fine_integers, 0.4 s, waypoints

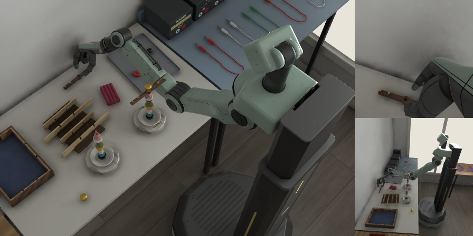R 831 154 42, -3 53 -85, 100 6 0, 20, tips 19 29 148, 20 84 150, 8 53 90, -13 48 79. Base. Camera -325 785 1726, 35 -38 -85, -71 -70 2
83149,15444,4242,-18423,-19480,-5315,1954,1931,2942,14824,2001,8361,15009,814,5252,8957,-1337,4838,7945,0,0,0

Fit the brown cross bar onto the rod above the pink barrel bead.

82972,17111,1633,-18477,-19551,-5278,1990,1945,2959,14826,1991,8330,15003,817,5291,8909,-1334,4837,7955,1,-1,7
